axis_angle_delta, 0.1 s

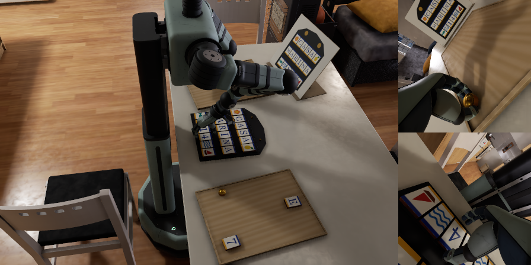R 97 -44 32, 2 3 -100, -100 -3 -2, 64, tips 12 1 105, 20 78 105, 5 78 105, -8 34 55. L 88 414 21, 0 1 -100, -99 -15 0, 20, tips 13 -23 104, 20 -56 105, 5 -55 105, -8 -34 53. Base. Camera -74 -1090 1170, 9 68 -73, 99 -13 0

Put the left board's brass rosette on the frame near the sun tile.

right position: 0.1 -0.6 1.7; rotation: -0.02 0.01 -1.00 4.0; thumb: 0.0 0.0 0.0; index: 0.0 0.1 0.0; middle: 0.0 0.1 0.0; ring: 0.0 0.0 0.0
left position: 0.0 0.0 0.0; rotation: 0.96 -0.27 -0.02 0.1; gripper: 0.6; thumb: 0.1 -1.3 -0.3; index: -0.1 0.7 -0.2; middle: 0.0 0.5 -0.2; ring: 0.0 0.0 -0.2
base: 0.0 0.0 0.0
